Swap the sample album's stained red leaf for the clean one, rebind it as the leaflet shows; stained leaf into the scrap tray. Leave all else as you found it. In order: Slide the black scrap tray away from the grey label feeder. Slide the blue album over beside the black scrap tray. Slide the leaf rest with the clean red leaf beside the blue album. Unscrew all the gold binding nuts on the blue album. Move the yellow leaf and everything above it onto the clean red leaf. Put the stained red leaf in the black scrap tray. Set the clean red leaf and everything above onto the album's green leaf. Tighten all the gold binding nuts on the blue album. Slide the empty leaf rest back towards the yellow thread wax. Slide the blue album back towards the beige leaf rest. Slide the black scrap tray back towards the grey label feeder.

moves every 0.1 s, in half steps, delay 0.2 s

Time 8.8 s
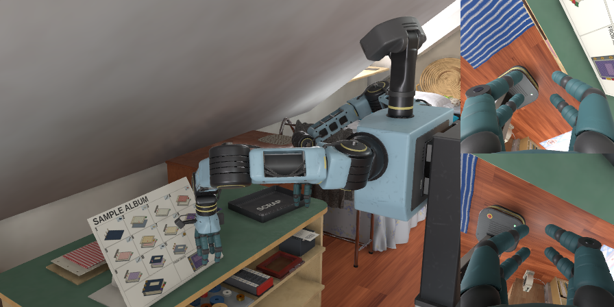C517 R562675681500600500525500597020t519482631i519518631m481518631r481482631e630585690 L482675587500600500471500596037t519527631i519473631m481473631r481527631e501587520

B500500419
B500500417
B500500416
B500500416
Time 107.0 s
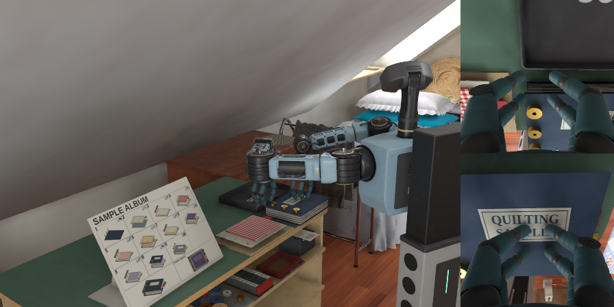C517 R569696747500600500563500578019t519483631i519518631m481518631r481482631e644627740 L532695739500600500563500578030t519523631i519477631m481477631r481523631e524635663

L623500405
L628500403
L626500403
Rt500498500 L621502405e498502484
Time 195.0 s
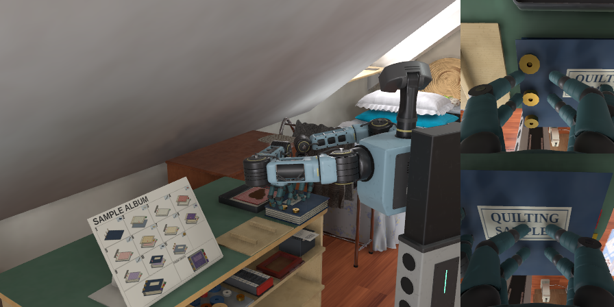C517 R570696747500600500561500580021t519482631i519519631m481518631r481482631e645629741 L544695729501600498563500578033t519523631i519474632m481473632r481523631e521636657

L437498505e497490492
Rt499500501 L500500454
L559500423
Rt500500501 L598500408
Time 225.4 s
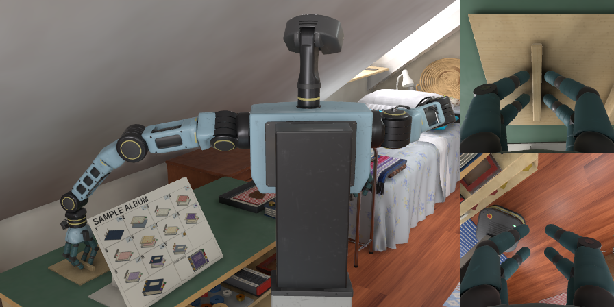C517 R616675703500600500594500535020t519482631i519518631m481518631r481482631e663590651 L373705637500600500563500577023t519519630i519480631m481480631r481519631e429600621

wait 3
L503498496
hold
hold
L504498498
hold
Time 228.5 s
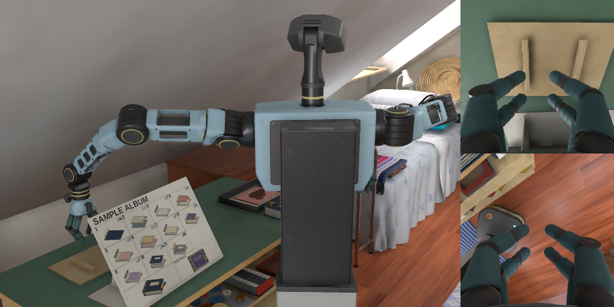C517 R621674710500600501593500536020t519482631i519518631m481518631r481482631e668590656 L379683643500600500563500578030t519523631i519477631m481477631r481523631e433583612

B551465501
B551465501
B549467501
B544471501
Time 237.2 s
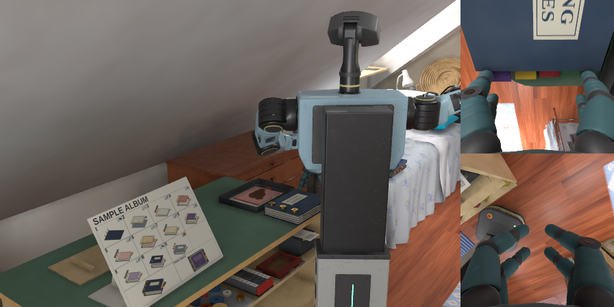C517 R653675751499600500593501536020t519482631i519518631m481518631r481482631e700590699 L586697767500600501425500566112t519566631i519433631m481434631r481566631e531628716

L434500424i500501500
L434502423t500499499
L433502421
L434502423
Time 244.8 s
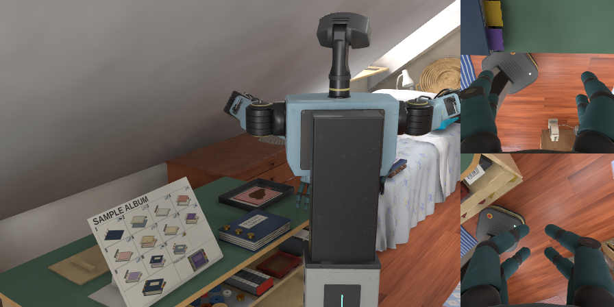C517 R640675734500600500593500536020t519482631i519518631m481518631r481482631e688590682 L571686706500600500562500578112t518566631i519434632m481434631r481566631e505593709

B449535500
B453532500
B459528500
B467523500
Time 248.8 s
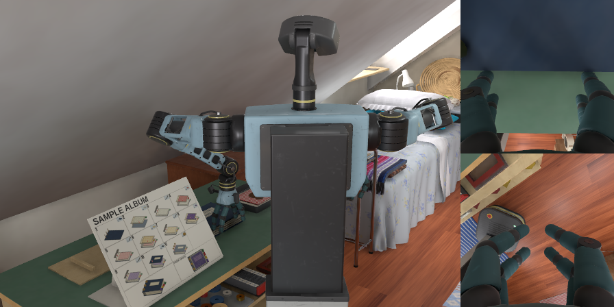C517 R611675698500600500593500536020t519482631i519518631m481518631r481482631e658590645 L495698693500600500562500578112t519566631i519434631m481434631r481566631e445598655

L418498533
L433498526
L460496514t499500500
L483492501
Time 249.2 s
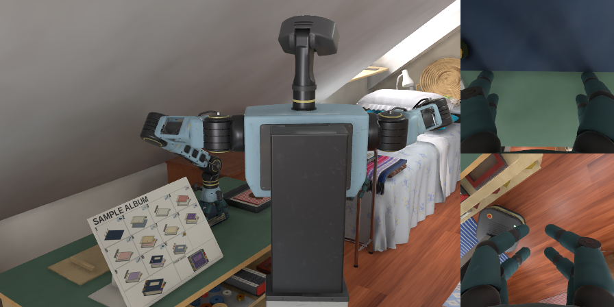C517 R611675698500600500593500536020t519482631i519518631m481518631r481482631e658590645 L479698700500600500562500578112t519566631i519434631m481434631r481566631e441598651

L501480493
L510466489
L511452491t501500500e489474490
L506442495
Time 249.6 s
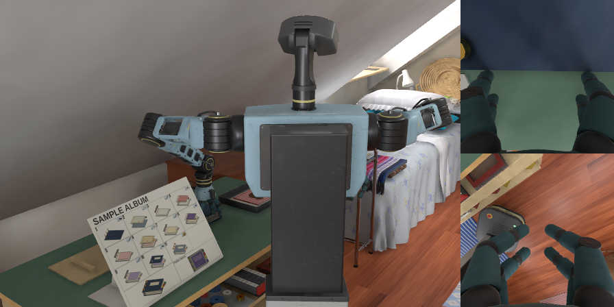C517 R610675698500600500593500536020t519482631i519518631m481518631r481482631e658590645 L473698702500600500562500578112t518566631i519434631m481434631r481566631e440597649

L503448497
L501458497
L501476497
hold
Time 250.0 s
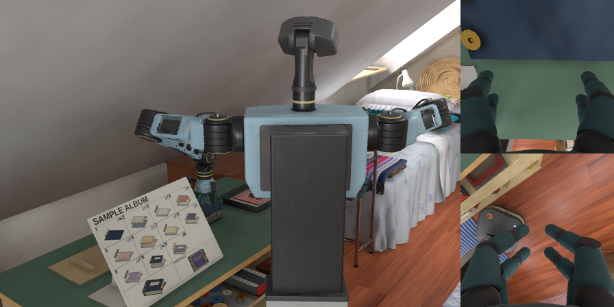C517 R610675698500600500593500536020t519482631i519518631m481518631r481482631e658591645 L474689701500600500562500578112t519566631i519434631m481434631r481566631e437593647

hold
hold
L511494510500502500500t500494500i500506500m500506500r500494500
L521488528t500488500i500512500m500512500r500487500
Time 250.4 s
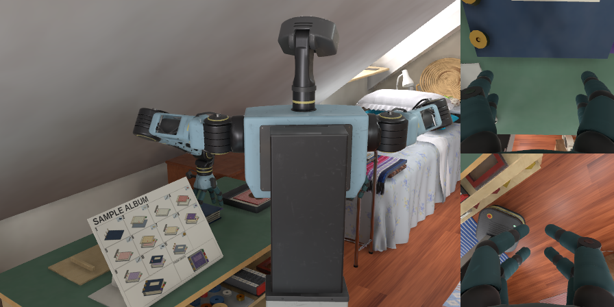C517 R610675698500600500593500536020t519482631i519518631m481518631r481482631e658591645 L474686701500600500562500578112t519566631i519434631m481434631r481566631e437592646

L540480554t500488500m500512500
L557474577t500489500i500511500m500511500r500489500
L572468595t500489500i500510500m500511500r500489500
L578464603502502499500t500488500i500511500m500511500r500488500
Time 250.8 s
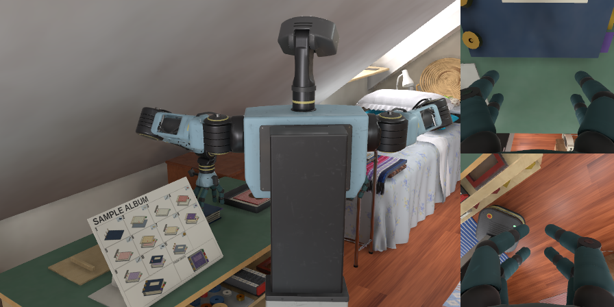C517 R610675698500600500593500536020t519482631i519518631m481518631r481482631e658591645 L477685705500600500563500578096t519556631i519443632m481444631r481556631e439592649

L578464603t500489500i500511500m500511500r500488500
L575464597502502499500t500489500i500510500m500511500r500489500
L561470580t500488500i500511500m500511500r500488500
L546478556t500488500i500511500m500512500r500488500
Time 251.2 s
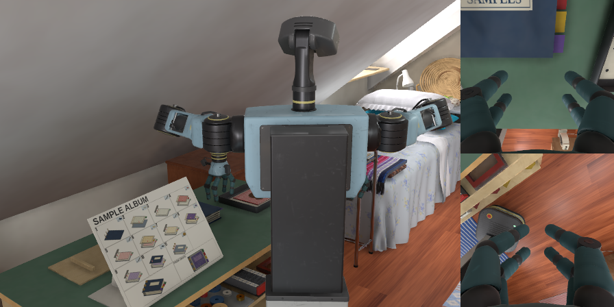C517 R611675698500600500593500536020t519482631i519518631m481518631r481482631e658591645 L487680720500600499563501577074t519544631i519453632m481454631r481545631e453593662

L525488530t500495500i500511500m500511500r500489500
Lt500495500i500505500m500505500r500495500
Li500506500m500505500r500496500
L499498498t500496499i500506499m500505499r500495499
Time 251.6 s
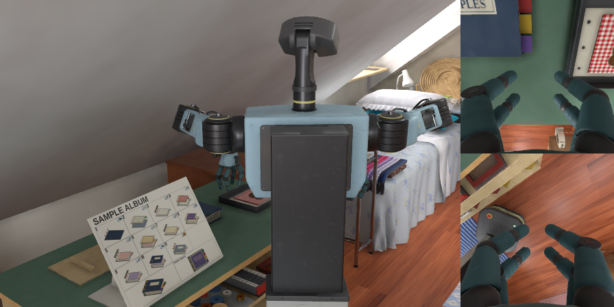C517 R611675698500600500593500536020t519482631i519518631m481518631r481482631e658591645 L497675733500600499564501577046t519529631i519467632m481468631r481531631e465595668

Lt500490497i500516496m500516496r500484496
Lt500501500i500502500m500501500r500499500
Lt500503501r500503501 B503498500
Li500494501 B513492500
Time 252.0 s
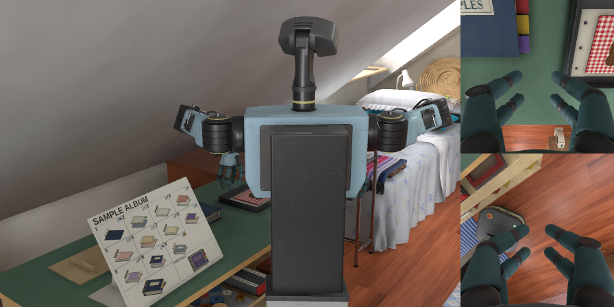C517 R611675698500600500593500536020t519482631i519518631m481518631r481482631e659591645 L498675734500600500564500577033t519524630i519475631m481476631r481524631e466595668

B525485500
Lr500502500 B533479500
L508504507 B536477499
B533479499
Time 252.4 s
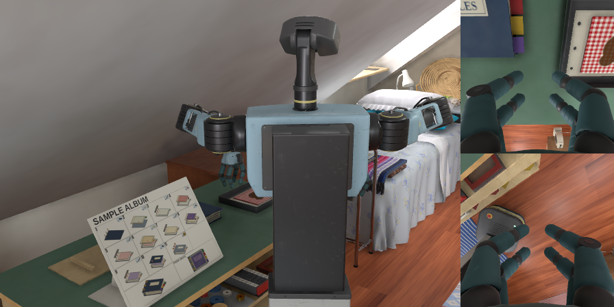C517 R612674700500600501593500536020t519482631i519518631m481518631r481482631e662591651 L499675736500600500564499577037t519527631i519474631m481474631r481526631e470595674

B524485500
B511493500
hold
hold
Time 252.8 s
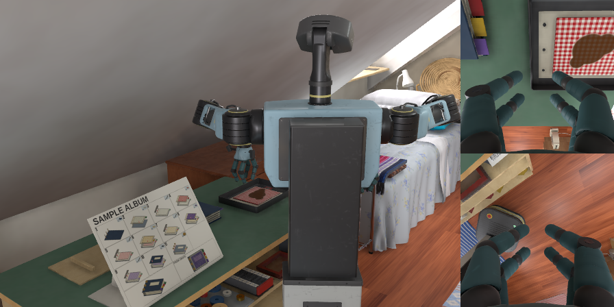C517 R625676717499600499593501536020t519482631i519518631m481518631r481482631e672591663 L512676753499600499564501577038t519527631i519473631m481474631r481527631e479594687

hold
hold
hold
hold
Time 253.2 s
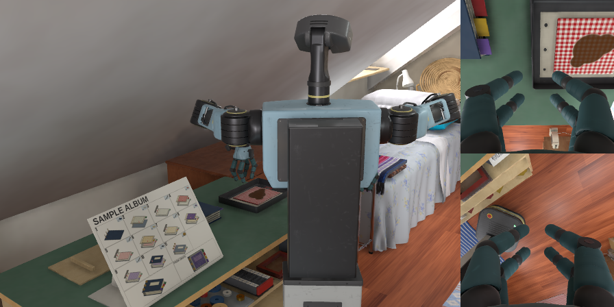C517 R624675715500600500593500536020t519482631i519518631m481518631r481482631e672590663 L511675752500600500564500577038t519527631i519473631m481474631r481527631e479594687

hold
hold
hold
hold
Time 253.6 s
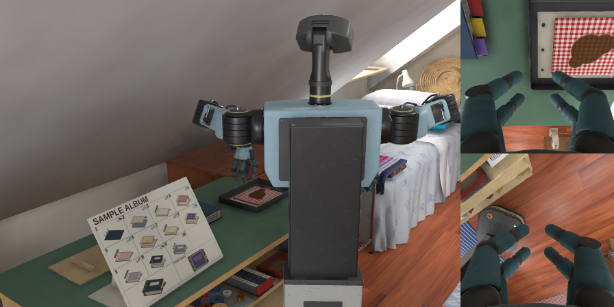C517 R625675717500600500593500536020t519482631i519518631m481518631r481482631e672591664 L512675753500600500564500577038t519527631i519473631m481474631r481527631e479595687

hold
L500510496
L498524490
L497550484
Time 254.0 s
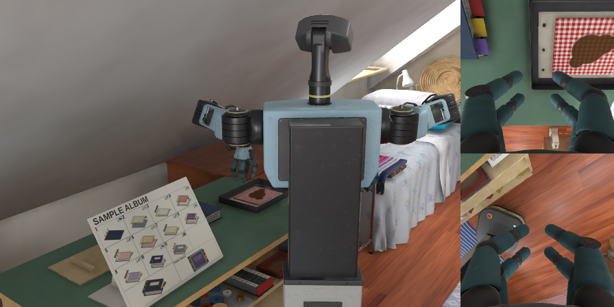C517 R624675716500600500593500536020t519482631i519518631m481518631r481482631e672591664 L512675753500600500564500577038t519527631i519473631m481474631r481527631e480595687

L497570479
L499584478
L499586478
L498578481
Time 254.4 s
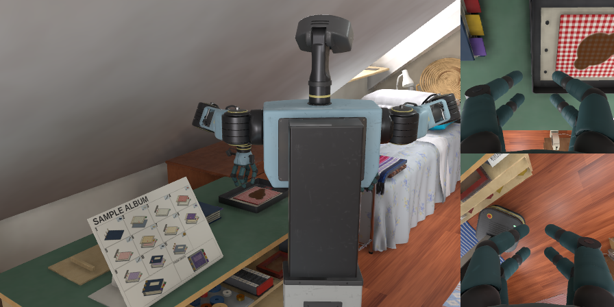C517 R624675716500600500593500536020t519482631i519518631m481518631r481482631e672591664 L511682751500600500564500577038t519527631i519473631m481473631r481527631e480598687

L498566486
L498554490
L500546496
L501534497
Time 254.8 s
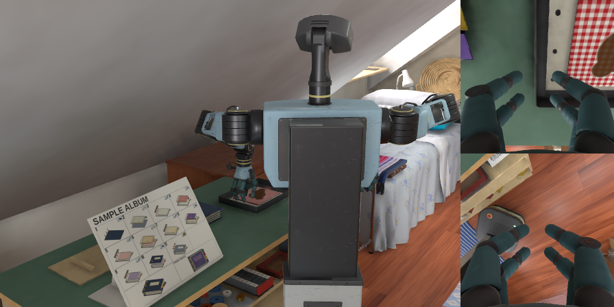C517 R624675716500600500593500536020t519482631i519518631m481518631r481482631e672591664 L511696748500600499564501577038t519527631i519473631m481473631r481527631e482605687

L499524498
L501512497
hold
hold
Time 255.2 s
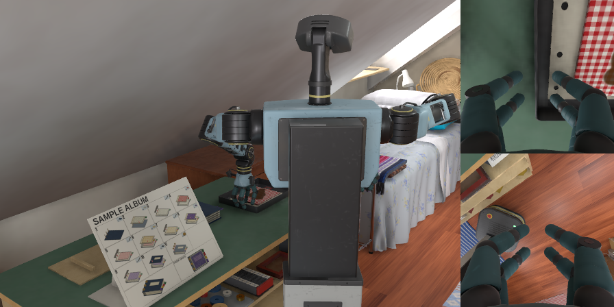C517 R624675716500600500593500536020t519482631i519518631m481518631r481482631e672591664 L511703748500600500564500577038t519527631i519473631m481473631r481527631e485609687

hold
Lt500494500i500505500m500505500r500495500
hold
Lt500494500m500505500r500495500
Lt500494500i500505500m500505500r500495500
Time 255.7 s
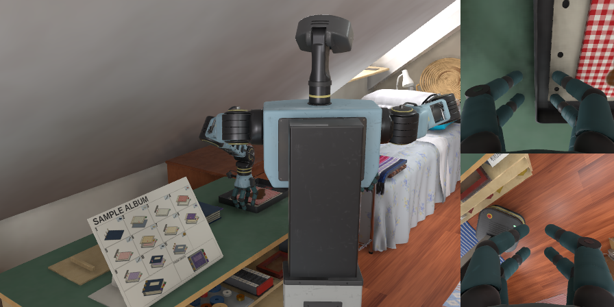C517 R624675716500600500593500536020t519482631i519518631m481518631r481482631e672591664 L511703748500600500564500577036t519526631i519474631m481474631r481526631e485610687

L498498496t500494500i500504500m500505500r500495500
Lt500494500i500504500m500505500r500495500
Lt500494500i500504500m500505500r500495500
Lt500494500i500504500m500505500r500495500
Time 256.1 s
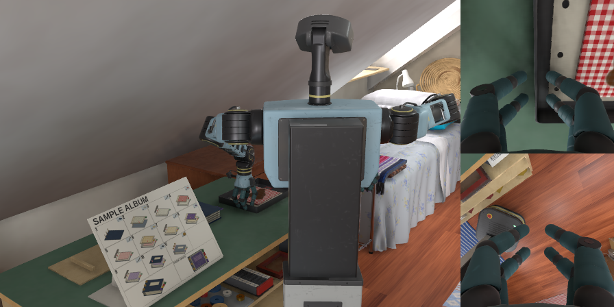C517 R624675716500600500593500536020t519482631i519518631m481518631r481482631e672591664 L511703748500600500564500577024t519519631i519479631m481480631r481521631e485610687

Lt500494500i500504500m500505500r500495500
Lt500494500i500504500m500505500r500495500
Lt500494500i500504500m500505500r500495500
Lt500495500i500504500m500505500r500495500
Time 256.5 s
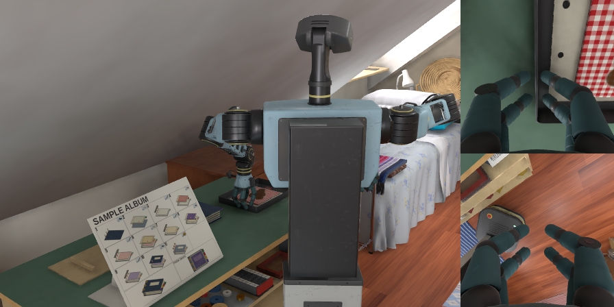C517 R624675716500600500593500536020t519482631i519518631m481518631r481482631e672591664 L511703748500600500564500577011t519511631i519484631m481486631r481515631e485610687

Lt500499500i500504500m500505500r500495500
Li500504500m500501500r500495500
Li500504500r500495500
Lt500490496i500510496m500513494r500489495
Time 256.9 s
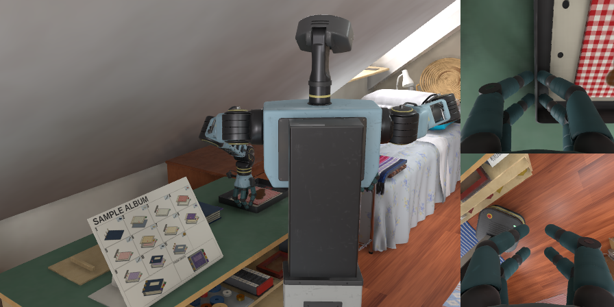C517 R624675716500600500593500536020t519482631i519518631m481518631r481482631e672591664 L511703748500600500564500577002t519506632i519488631m481490632r481509631e485610687

Lt500475485i500531479m500535476r500468477
Lt500464471i500545457m500547454r500456454
Lt500463467i500546449m500549445r500455447
Lt500464468i500546450m500548446r500455449
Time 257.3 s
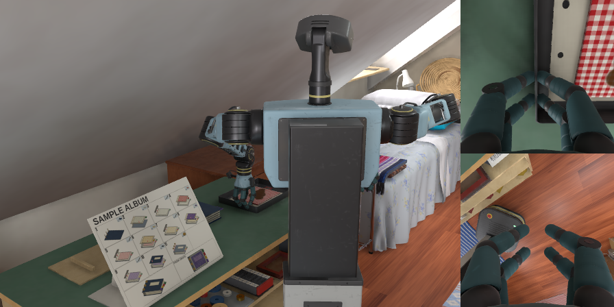C517 R624675716500600500593500536020t519482631i519518631m481518631r481482631e672591664 L511703748500600500564500577000t519505631i519491631m481491631r481506631e485610687

Lr500456449
L499494498
Lt500465469
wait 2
L501498488
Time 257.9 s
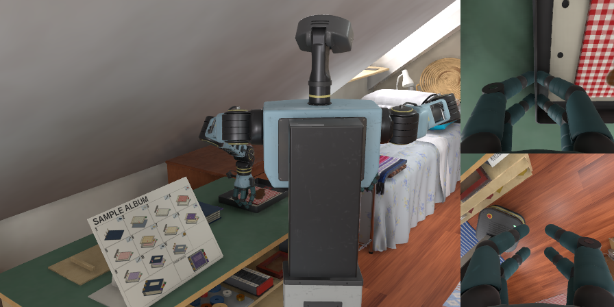C517 R624675716500600500593500536020t519482631i519518631m481518631r481482631e672591664 L511703748500600500564500577000t519504630i519492630m481493631r481504630e485609687

L505498478500502500500
L510498460500506500500
L516496444500510500500
L518496430500512500500
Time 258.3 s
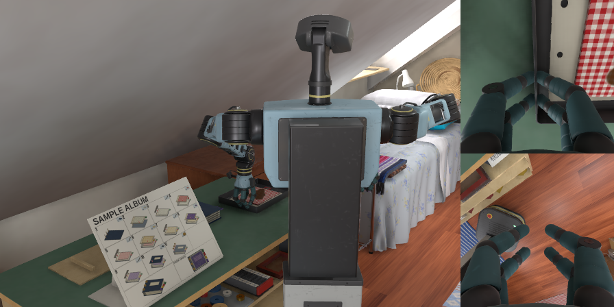C517 R624675716500600500593500536020t519482631i519518631m481518631r481482631e672591664 L511703746500600500565500576000t519503630i519492630m481493631r481505630e484609686

L520496425500514500500
L520498425500514500500
L520498429500514500500
L517498441500510500500e485484496
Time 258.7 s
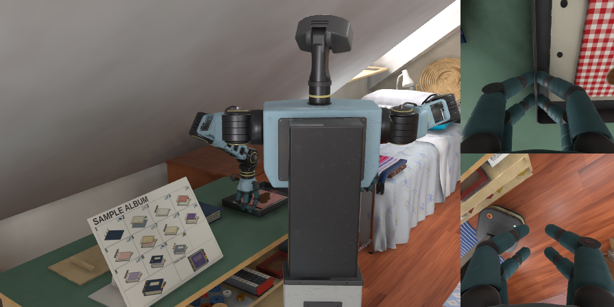C517 R624675716500600500593500536020t519482631i519518631m481518631r481482631e672591664 L514703737500600500569500572000t519503630i519492630m481493631r481505630e477606685

L511498457499508498500
L506498475
hold
hold
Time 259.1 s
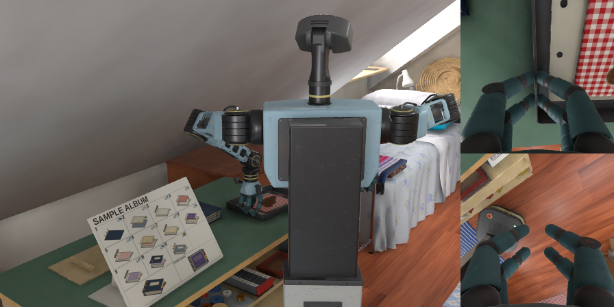C517 R624675716500600500593500536020t519482631i519518631m481518631r481482631e672591664 L517703727500600500574500568000t519503630i519492630m481493631r481505630e473603683

hold
Lt500472479i500540465m500542463r500461464
Lt500489494i500517491m500517491r500484491
Lt500501500i500499500m500499500r500501500
Lt500503500i500497500m500497500r500503500
Lt500504500i500495500m500495500r500504500
Lt500518500i500484500m500484500r500516500
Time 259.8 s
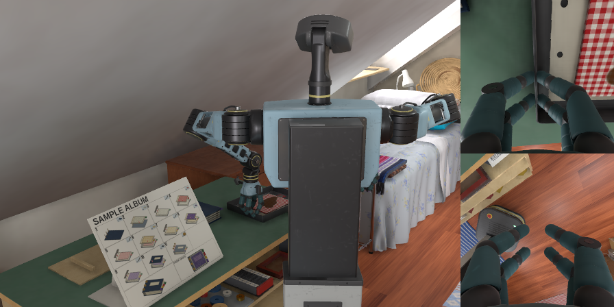C517 R624675716500600500593500536020t519482631i519518631m481518631r481482631e672591664 L517703726500600500574500567000t519505630i519491630m481492631r481506630e473602683

Lt500518500i500484500r500516500
Lt500513500i500491500m500490500r500512500
Lt500504500i500498500
hold
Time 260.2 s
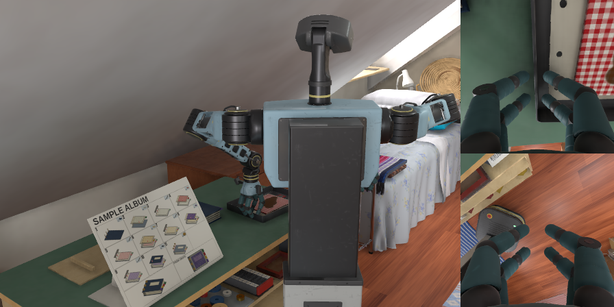C517 R624675716500600500593500536020t519482631i519518631m481518631r481482631e672591664 L517703726500600500574500567024t519519631i519479631m481480631r481518631e473602683

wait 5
L500500500
hold
hold
hold
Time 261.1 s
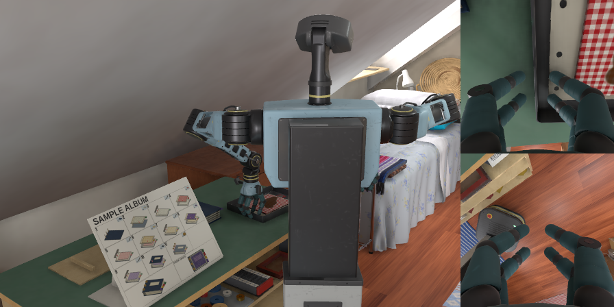C517 R624675716500600500593500536020t519482631i519518631m481518631r481482631e672591664 L517703726500600500574500567031t519523631i519476631m481476631r481523631e473602683

L500490496
L500478496
L499460498
L499444498
L504434494
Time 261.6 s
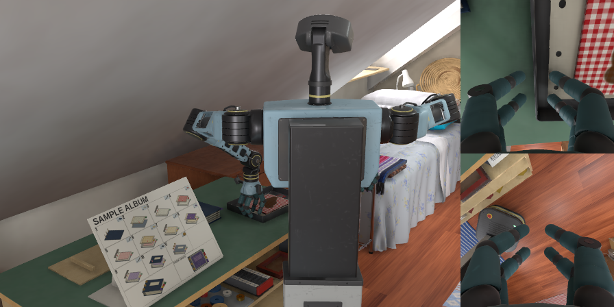C517 R624675716500600500593500536020t519482631i519518631m481518631r481482631e672591664 L517702726500600500574500567031t519523631i519477631m481476631r481523631e472602683

L510426489
L527422477
L540420466
L551418457
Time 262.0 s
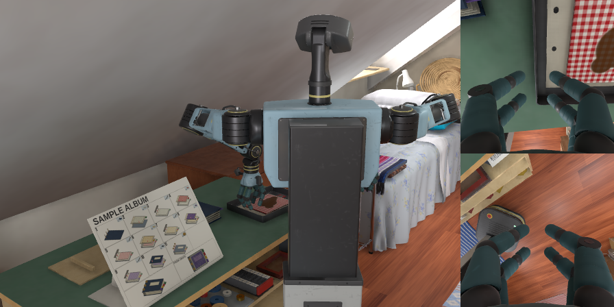C517 R624675716500600500593500536020t519482631i519518631m481518631r481482631e672591664 L518694725500600500574500567031t519523631i519477631m481476631r481523631e469597682

L557418452
L559418451
L557422452e514460507
L548436460e514466507
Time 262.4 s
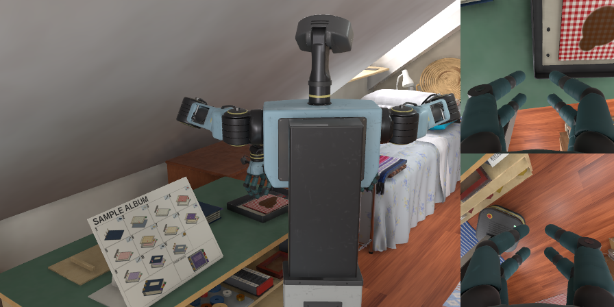C517 R624675716500600500593500536020t519482631i519518631m481518631r481482631e672591664 L524680720500600501574499567030t519523631i519477631m481476631r481523631e467590681

L534454469
L520472482
hold
hold
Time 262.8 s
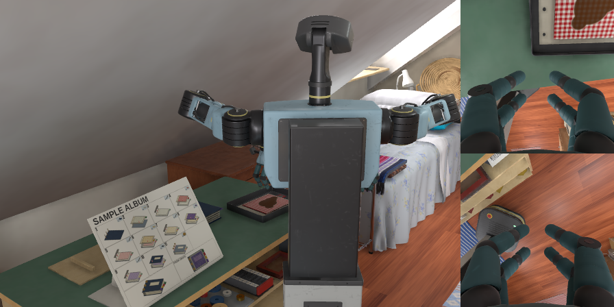C517 R624675716500600500593500536020t519482631i519518631m481518631r481482631e672591664 L534667713500600501574499567030t519523631i519477631m481476631r481523631e469585682

hold
hold
hold
hold
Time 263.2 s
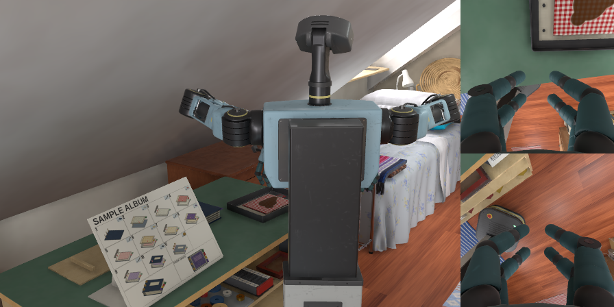C517 R624675716500600500593500536020t519482631i519518631m481518631r481482631e672591664 L535666712500600500574500567030t519523631i519477631m481476631r481523631e469584682

hold
hold
hold
hold
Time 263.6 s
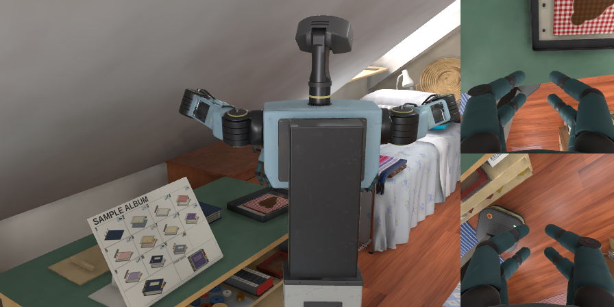C517 R624675716500600500593500536020t519482631i519518631m481518631r481482631e672591664 L535666712500600500574500567030t519523631i519477631m481476631r481523631e469584682

hold
hold
hold
hold
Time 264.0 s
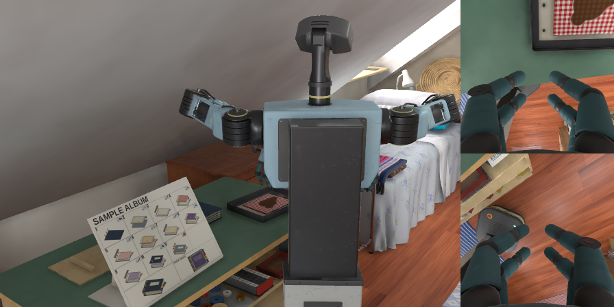C517 R624675716500600500593500536020t519482631i519518631m481518631r481482631e672591664 L535666712500600500574500567030t519523631i519477631m481476631r481523631e469584682

done
